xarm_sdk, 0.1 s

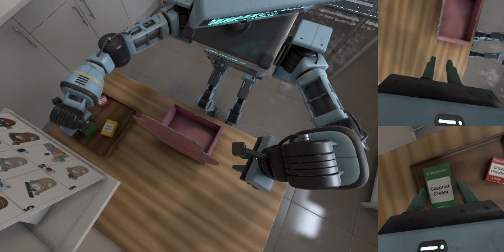R 688 -422 35, -2 -45 -89, -100 6 -1, 74. L 556 212 226, 1 -35 -94, -100 0 -1, 27. Base. Camera 682 158 717, -28 -23 -93, -50 87 -6
right.set_servo_cartesian([687.6, -422.0, 35.3, -179.2, -27.0, -94.1])
right.set_gripper_position(573)
left.set_servo_cartesian([556.3, 212.4, 225.9, -179.6, -20.8, -89.9])
left.set_gripper_position(209)
base.move(0.0, 0.0, 0.0)

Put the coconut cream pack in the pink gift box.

right.set_servo_cartesian([687.9, -423.1, 33.5, -179.2, -27.0, -94.1])
right.set_gripper_position(424)
left.set_servo_cartesian([556.5, 212.5, 226.2, -179.6, -20.8, -89.9])
left.set_gripper_position(205)
